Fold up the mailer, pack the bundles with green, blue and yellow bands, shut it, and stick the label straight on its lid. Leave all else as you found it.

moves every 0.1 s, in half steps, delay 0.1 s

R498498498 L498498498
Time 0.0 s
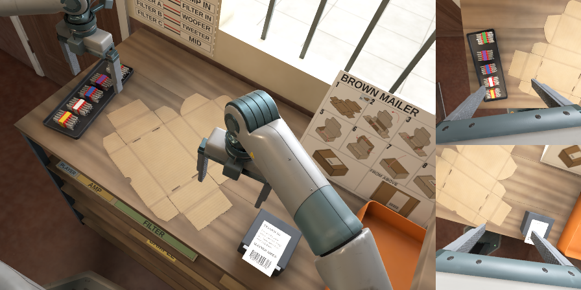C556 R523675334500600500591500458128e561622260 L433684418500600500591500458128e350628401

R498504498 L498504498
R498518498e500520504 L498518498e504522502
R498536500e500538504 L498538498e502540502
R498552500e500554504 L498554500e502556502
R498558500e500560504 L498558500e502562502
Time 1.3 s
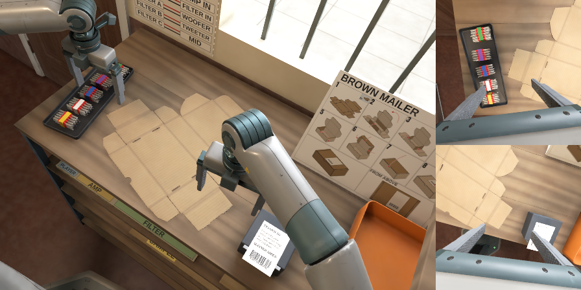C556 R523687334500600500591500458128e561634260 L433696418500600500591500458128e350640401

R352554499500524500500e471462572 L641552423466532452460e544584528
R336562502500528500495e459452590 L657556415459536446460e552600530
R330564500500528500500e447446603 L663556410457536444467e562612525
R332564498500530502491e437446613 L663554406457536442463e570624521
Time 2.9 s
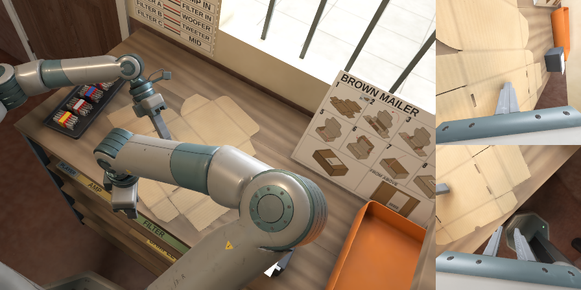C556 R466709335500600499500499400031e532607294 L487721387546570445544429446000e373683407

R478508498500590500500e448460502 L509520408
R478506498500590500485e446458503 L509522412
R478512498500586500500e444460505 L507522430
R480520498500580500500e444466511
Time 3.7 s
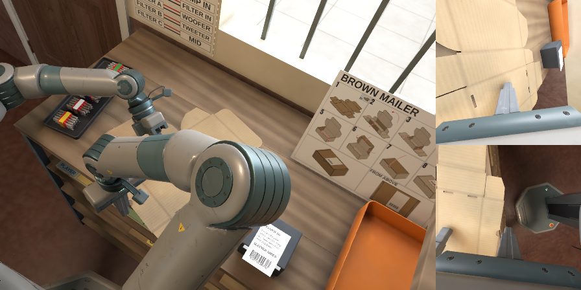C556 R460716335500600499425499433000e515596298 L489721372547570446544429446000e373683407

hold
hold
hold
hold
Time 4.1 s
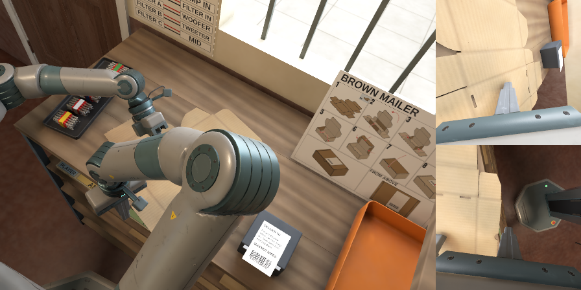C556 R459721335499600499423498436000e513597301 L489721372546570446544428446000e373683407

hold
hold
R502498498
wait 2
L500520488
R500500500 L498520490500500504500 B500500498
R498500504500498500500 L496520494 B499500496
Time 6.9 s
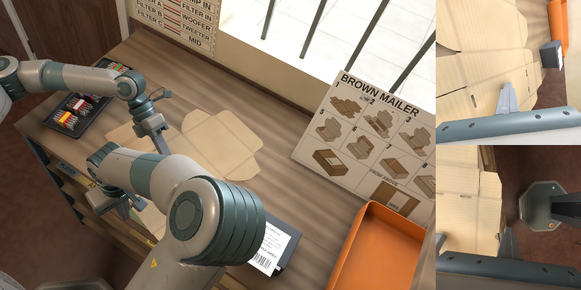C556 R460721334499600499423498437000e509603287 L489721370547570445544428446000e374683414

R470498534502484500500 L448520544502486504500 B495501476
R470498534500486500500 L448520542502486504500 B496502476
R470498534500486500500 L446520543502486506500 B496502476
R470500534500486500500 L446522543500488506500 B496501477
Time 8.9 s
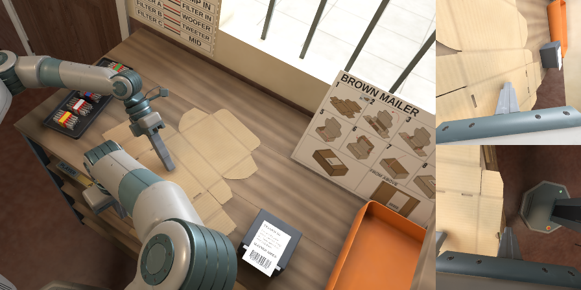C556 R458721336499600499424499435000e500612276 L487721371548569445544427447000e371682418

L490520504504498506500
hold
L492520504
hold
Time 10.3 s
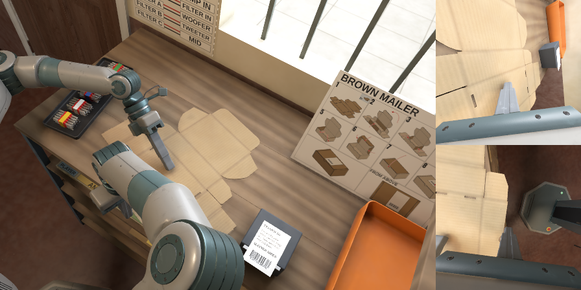C556 R461723337498600498425498433000e503614276 L487721372549568445544427448000e370683418

R512472508
R512460510504500498500
R516452514506500496500
R522448520508500492500
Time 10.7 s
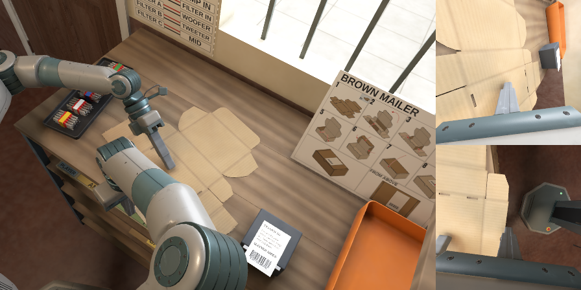C556 R462720338498600498426497433000e504614275 L487721372549568445544427448000e370682418

R528450528510496490500
R532458538514476484500e486482494
R532468548516448478500e486488500
R533480556516412470500e488498510
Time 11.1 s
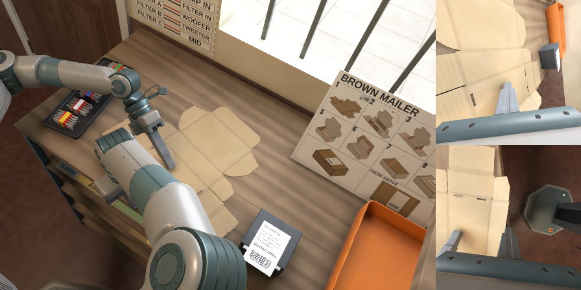C556 R466714341502600501428502431000e503611273 L487720372549568446544427448000e370682418

R533492564514382462500e492510520
R533504570508362456500e496522528
R533516574500352454535e500534536
R533526574492350454500e504546542
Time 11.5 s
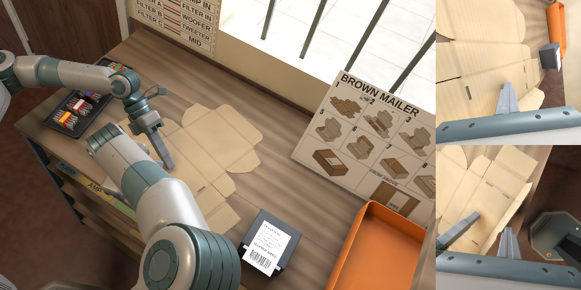C556 R470711349516598512474516405000e502611275 L487721372549568446544427448000e370682418

R531532570484358456540e508552544
R527542560484384466540e510554542
R520552544486416476540
R512550528490450486540
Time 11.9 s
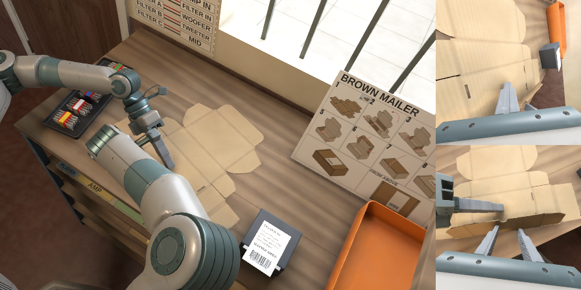C556 R475716359525595521548507413068e503618281 L487721372549568446544427448000e370682418

R506546514494474492540
R504540508496490496514
L500502502500502502500
R508528502 L504478524506510502500
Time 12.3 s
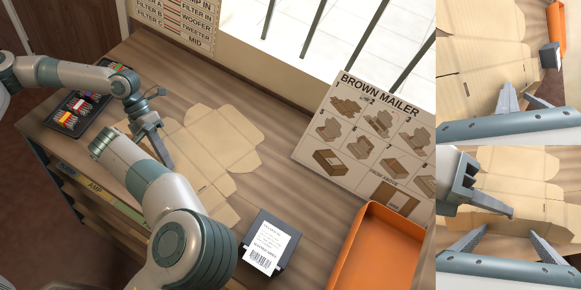C556 R476719363527593524566500424119e503621284 L487721372549568446544427448000e370682418

R506522502 L510454550514520504500
R506520500 L523450576528534504500
L531464588542550504500
L537482594550562506500
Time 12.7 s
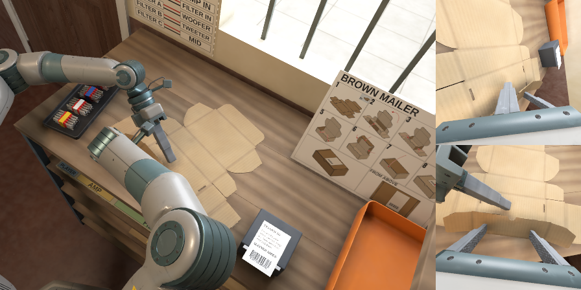C556 R476719363527593524566500425120e502621284 L488716378544572446540431440000e375680418

L539492598554568505500e632444477
L541496602556570505500
L541496604558570505500
L541494608558570505500
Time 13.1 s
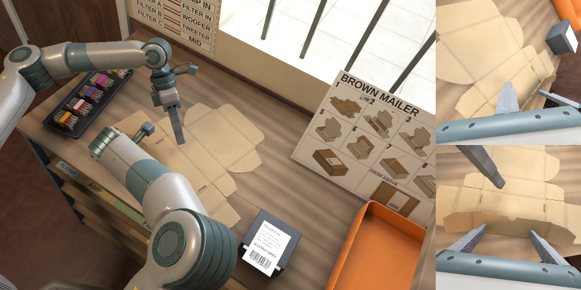C556 R476719363527593524566500425120e503622283 L494715393526586455516450415000e394673415

L543494608558568505500
L543494610558568505500
L545494610558568505500e598454451
L547496608556564505500
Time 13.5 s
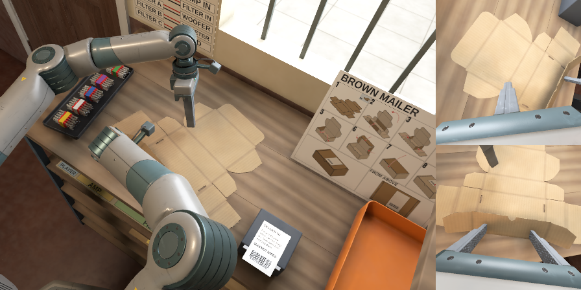C556 R476719363527593524566500425120e502622283 L501714409511596475482477404000e412666409

L551502602550558506500
L553516590538542504500
L553528574524526502500
L540526550
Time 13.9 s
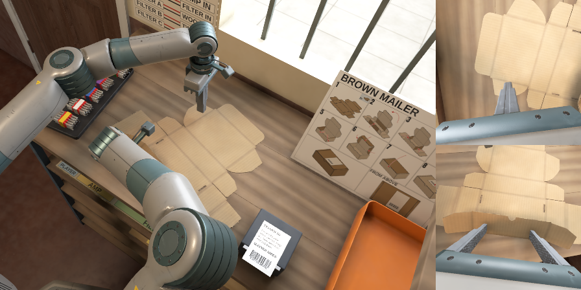C556 R476719363527593524566500425120e503621284 L508714424504600498453500412000e425661402

L524518528
hold
hold
L502500500502500500500
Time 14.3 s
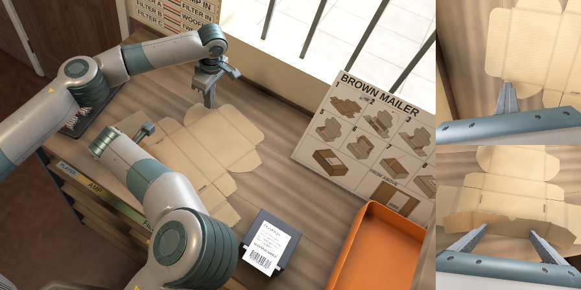C556 R476719363527593524566500425120e502621284 L513718431504600502448504414000e433662397

hold
L502502492
L502508456
L499516422
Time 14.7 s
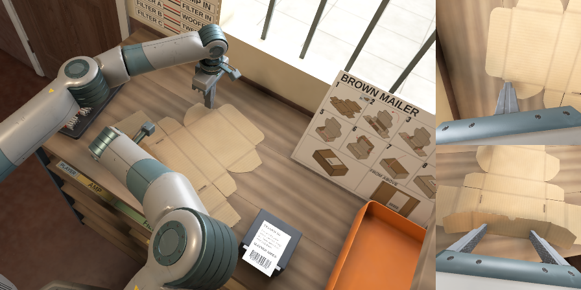C556 R476719363527593524566500425120e502621284 L514718431504600503448505415000e433662397

L499524424e472510520
R504516498 L498530448
R504502498 L500530476
R502488500 L500528490
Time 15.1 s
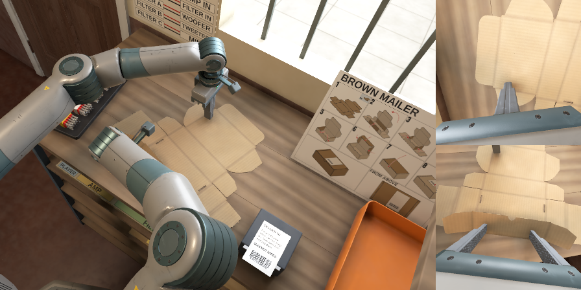C556 R476719363527593524566500425120e503621284 L513721421504600504448506415000e428664400

R496472504500498500500 L500518496
R490460508504500496500
R490460502 L498516488
R492466492 L494516478
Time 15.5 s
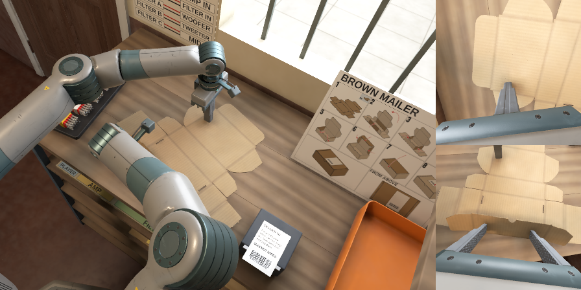C556 R476716363527593523566500425120e502620283 L513722420504600504448506414000e428664401

R498480482 L492516468
R504492478 L490518458
R510508478 L490518454
R514520484 L488518454
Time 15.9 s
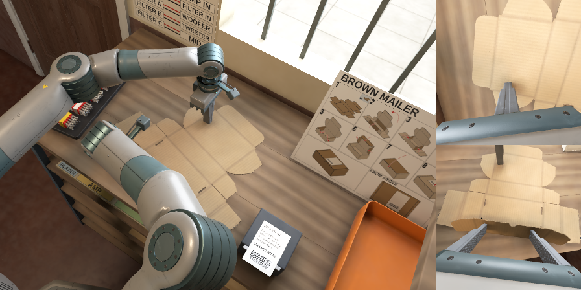C556 R475713362528593525566500425120e501617281 L513722418505600505449507414000e426664402

R518534496498500502500e514520506
R518544504496502506500e514532516 L494518476
R514548506
R510550504496502504500 L496518486
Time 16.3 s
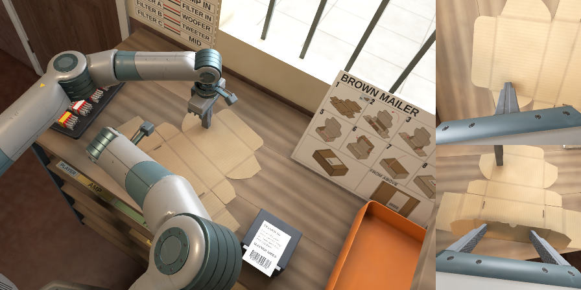C556 R477716361527593524566500425120e503619281 L512722414505600505449507414000e424664403

R510554504
R508554502
hold
L500514496
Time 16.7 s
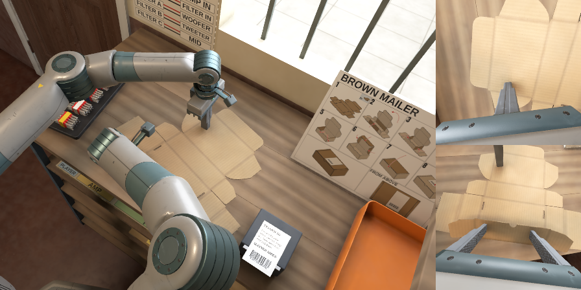C556 R478717361528593525566500425120e503619281 L511722413505600505449507415000e424665403

R506546500 L502494508
R506540500 L504472524
L507464556498500502500
L511468584500502502500
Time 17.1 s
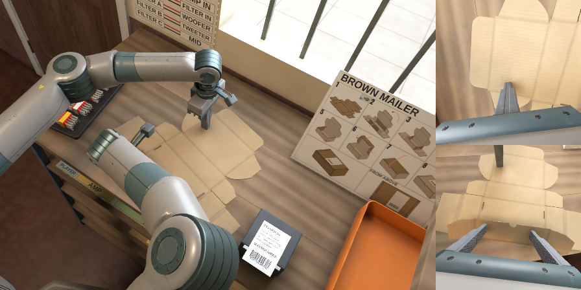C556 R478717361528592525566500425120e503620281 L511722413504600504448506415000e425664402

L517490590
L523510580
L521516554
hold
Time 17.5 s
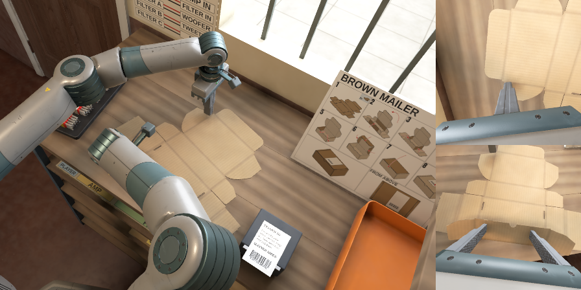C556 R478717361528593525566500425120e503620281 L514719426503600503448505415000e432663398

hold
hold
hold
hold
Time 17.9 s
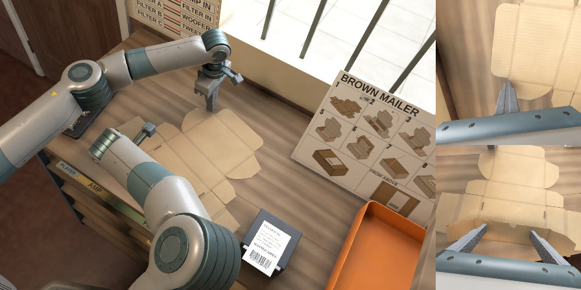C556 R478717362528593525566500425120e503620282 L515720429504600504448505415000e435664396

hold
hold
hold
hold
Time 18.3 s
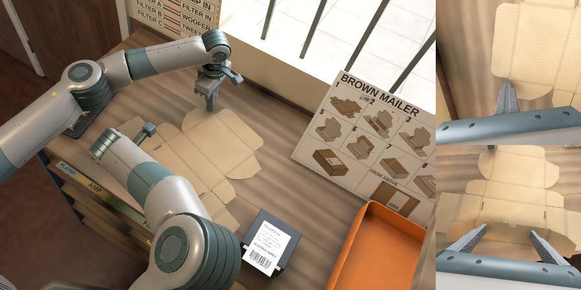C556 R478718362528593525566500425120e504620282 L515720429504600504447505415000e435664396

L500500500
hold
hold
hold
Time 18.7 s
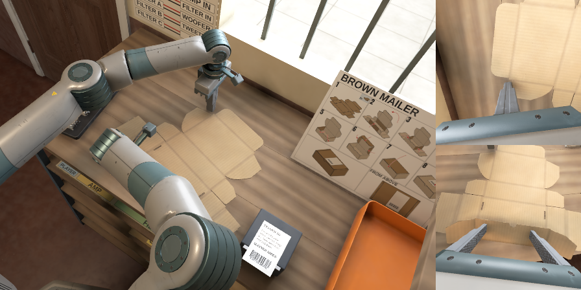C556 R478718362528593525566500425120e504620282 L515720430504600504447505415000e435664396

hold
hold
hold
hold
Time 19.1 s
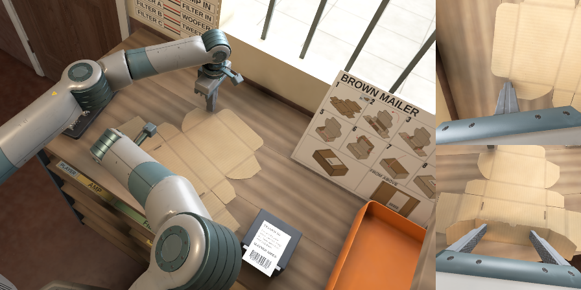C556 R478718362528593525566500425120e504620282 L515720430504600504447505415000e435664396

hold
hold
hold
L504500508
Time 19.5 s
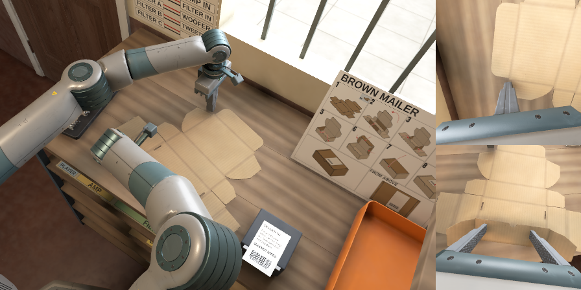C556 R478718362527593524566500425120e504620282 L515720430504600504447505415000e435664396

L506502514500498500500
L502514510
L496524502
L490524494
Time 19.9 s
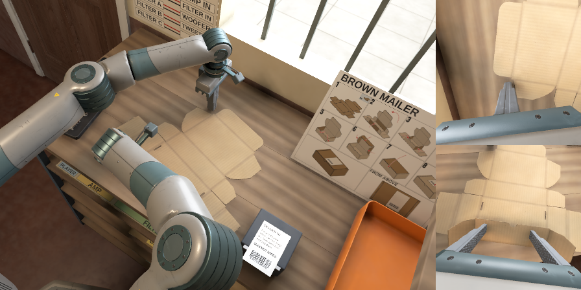C556 R478719362527593524566500425120e504621282 L516720431504600504448505415000e436664394

L486516488e476506518
L486506486e476502516
L486502484e480496512
L490502488498500500500e488500506
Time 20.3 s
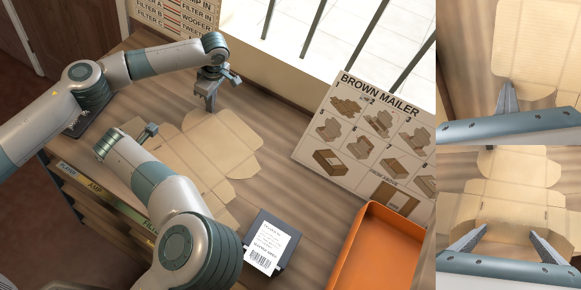C556 R479719362526594524566500425120e504621282 L515723430504600504448506415000e433665397

Le496504502
hold
hold
hold
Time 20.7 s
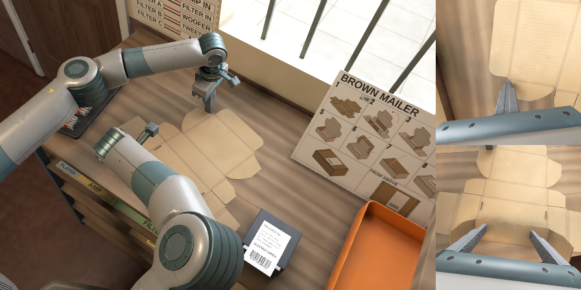C556 R479719362526594523566500425120e504621282 L514723430505600504448506415000e431664399

hold
hold
L494492494
L494482492
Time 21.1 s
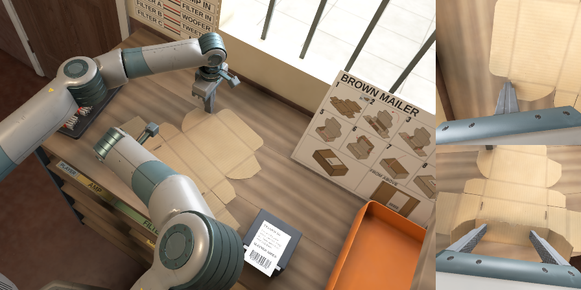C556 R479719362526594523566500425120e504621282 L514723430505600504449506414000e430665399

L494464492
L494452492496502504500
L492442488494502508500
L488438486492502510500
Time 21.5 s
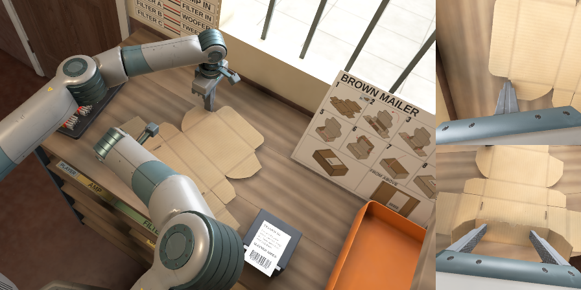C556 R478719362526594523567500425120e504621282 L514719430505600504449506414000e431663398

L484434480488502512500
L478434474486504514500
L472436466486512516500
L464438460486518514500
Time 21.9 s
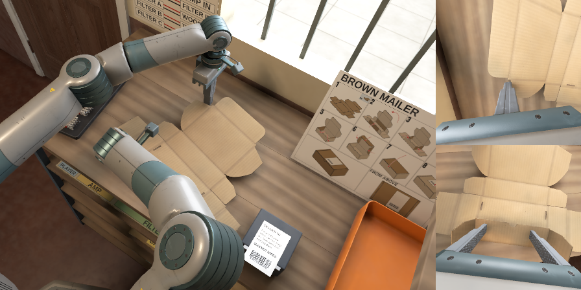C556 R478719362526594523567500425120e504621282 L512710428500600499448499415000e436658393

L458446452488524512500
L449454446490526508500e456476524
L445468443494528504500e434486545
L443482441494528502500e422488549
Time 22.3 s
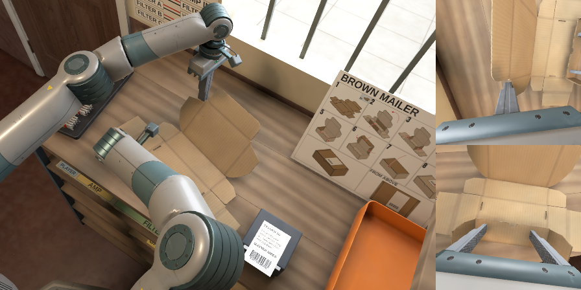C556 R478719362526594523567500426120e504621282 L506701423494600495440492421000e435653393

L443498441494528502500e422488545
L443516441490526502500e428492541
L457542444472514494500e438516541
L474566450452504484500e442554545
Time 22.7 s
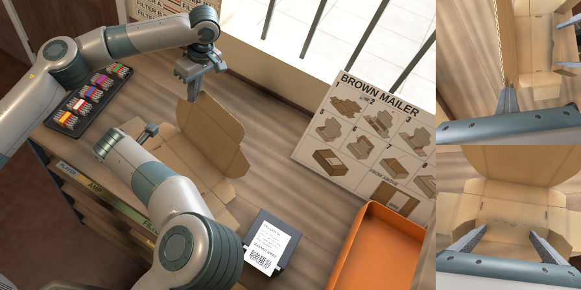C556 R478719362526594524567500426120e504621282 L498699415492599493429490430000e423650401

L498590458442496471500e432588551
L514598464448492456500
L522612466466494450500
L522626470484494450500
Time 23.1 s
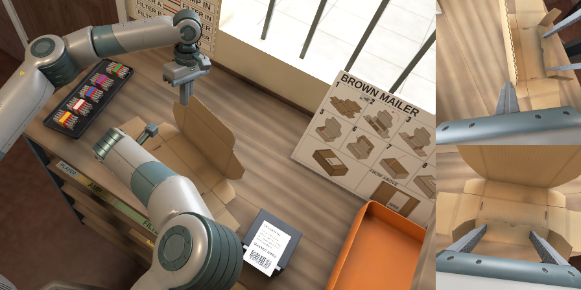C556 R478719362526594524567500425120e504621282 L496705409506595469426483435000e412658408

L518562482496496458500
L508526488
hold
hold
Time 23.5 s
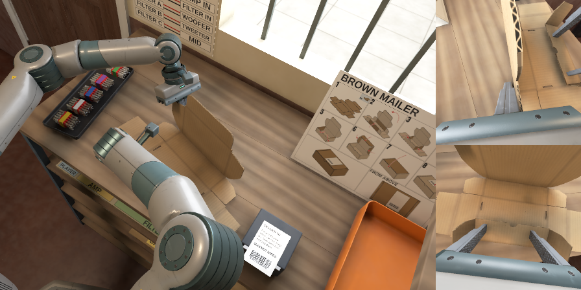C556 R478719362526594523567500425120e505621282 L499721405526589463425494434000e398672414

hold
L502500498500500498500
hold
L500500498
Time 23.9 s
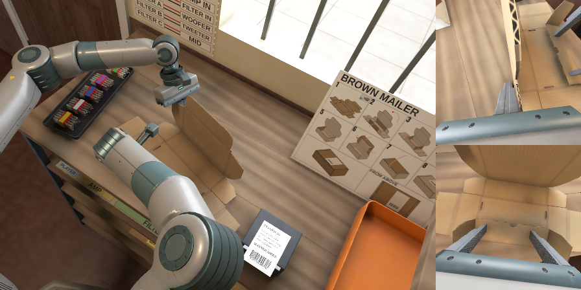C556 R478719362526594523567500425120e504621282 L499722405528588463425496434000e397672415

hold
L492500490504500496500
R500522496498500502500 L484500484506500494500
L482492482506500492500
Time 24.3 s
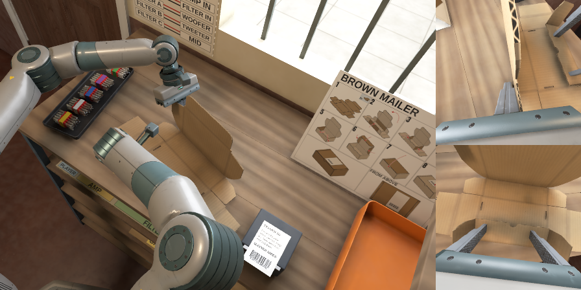C556 R478719362526594523567500425120e504621282 L499722405529588463425496434000e396672415

L486480486
L488468486502500498500
L488458484
L482452478
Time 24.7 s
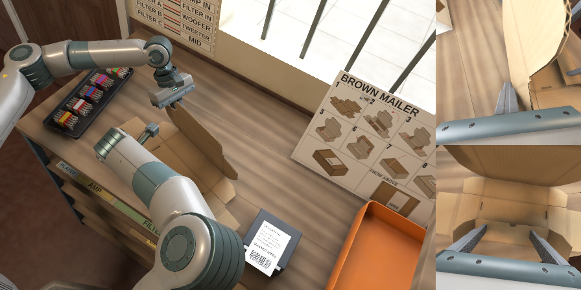C556 R478719362525594523567500426120e505621282 L497720404532588465426501433000e391672416

L478450474
L470452468
R502522496500502498500 L466458462498502504500
R502522496502502496500 L460466458494502508500
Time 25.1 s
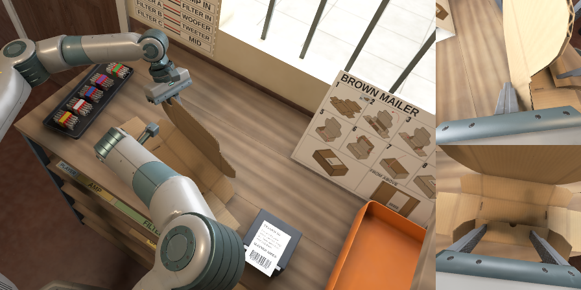C556 R478719362525594523567500426120e505621282 L494712401533588466426501433000e389669416

R502522496506502492500 L456476456490502512500
R502520496514502484500 L454488454486502516500
R500520496522502474500 L454500454486502518500
R500518494530502468500 L454512454486502518500
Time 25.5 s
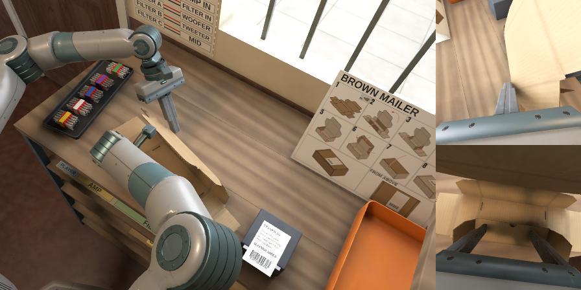C556 R478719362529592526567500426120e503620282 L488707395529588463426496433000e386667417

R500518494534502462500 L456520456486502518500
R500518494534502460500 L460532460486500518500
R500520492534502460500e433508555 L464540464486500518500e494516502
R500520492532500462500e453534558 L470548470e490518502
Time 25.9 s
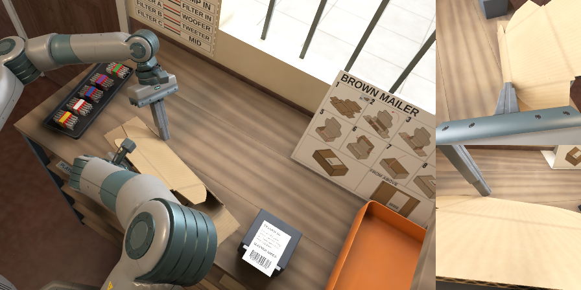C556 R478718362546578542567501426120e493614285 L481709389521587456426485434000e384669417

R500520492528500468500e473552558 L476554476e486520502
R500520494518500478500e486550546 L482560482
R500522494e500536528 L484566484
L486568486500502506500
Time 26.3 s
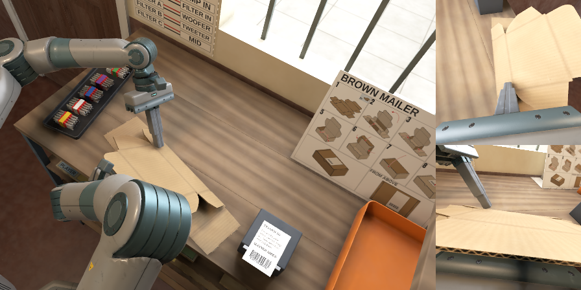C556 R477718361561557555567501426120e486618293 L477713386518586452428479434000e382670417

hold
hold
hold
hold
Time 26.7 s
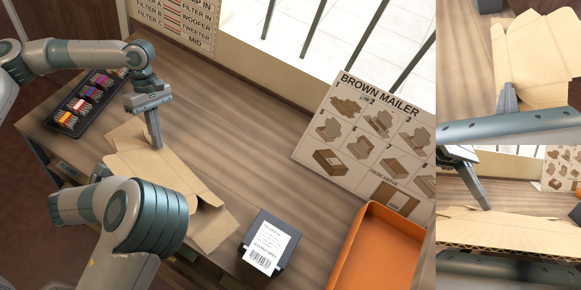C556 R477718361562554556567501426120e486620294 L477714385519585452427479434000e381671418

hold
hold
hold
hold
